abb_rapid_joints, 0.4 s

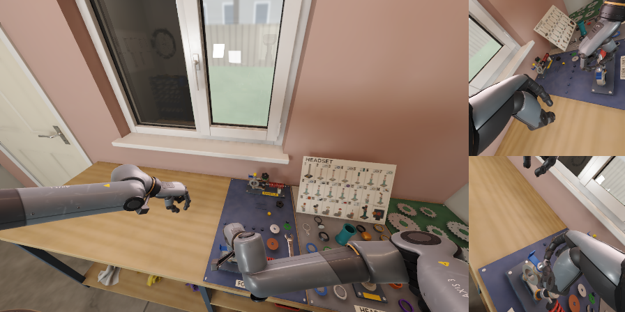R joints 57 38 -96 122 12 -69 91, 409 68 126, 0 4 -100, 91 41 2, 4, tips 17 31 107, 25 59 109, 6 45 63, -14 43 56. L joints 41 105 -62 135 85 -27 3, 469 266 232, 0 -1 -100, -73 68 -1, 3, tips 17 -32 123, 25 -60 125, 6 -44 75, -13 -40 66. Torso joints 764. Base. Camera 137 13 730, 81 12 -58, 15 -99 0
T_ROB_R: MoveAbsJ [57.3,38.4,-95.6,122.0,11.9,-69.3,91.4], vmax, fine, tool0;
T_ROB_R: g_MoveTo 4.4;
T_ROB_R: Set_thumb [16.9,31.3,107.2];
T_ROB_R: Set_index [25.1,59.4,109.1];
T_ROB_R: Set_middle [5.6,44.9,63.3];
T_ROB_R: Set_ring [-13.6,42.9,56.2];
T_ROB_L: MoveAbsJ [40.9,104.6,-61.5,134.8,84.6,-27.0,2.9], vmax, fine, tool0;
T_ROB_L: g_MoveTo 3.2;
T_ROB_L: Set_thumb [17.0,-32.4,123.2];
T_ROB_L: Set_index [24.7,-60.2,124.6];
T_ROB_L: Set_middle [5.6,-43.9,74.6];
T_ROB_L: Set_ring [-13.1,-40.0,66.4];
Set_torso [764.2];
Set_base [0.0,0.0,0.0];

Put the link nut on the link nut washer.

T_ROB_R: MoveAbsJ [56.4,37.8,-96.2,120.5,10.7,-68.5,91.6], vmax, fine, tool0;
T_ROB_R: g_MoveTo 0.0;
T_ROB_R: Set_thumb [17.4,35.3,105.9];
T_ROB_R: Set_index [25.1,54.7,106.9];
T_ROB_R: Set_middle [5.6,45.0,63.3];
T_ROB_R: Set_ring [-13.3,42.1,56.5];
T_ROB_L: g_MoveTo 3.7;
T_ROB_L: Set_thumb [17.1,-32.8,123.4];
T_ROB_L: Set_index [25.1,-60.2,124.7];
T_ROB_L: Set_middle [5.6,-43.9,74.7];
T_ROB_L: Set_ring [-13.2,-40.2,66.1];
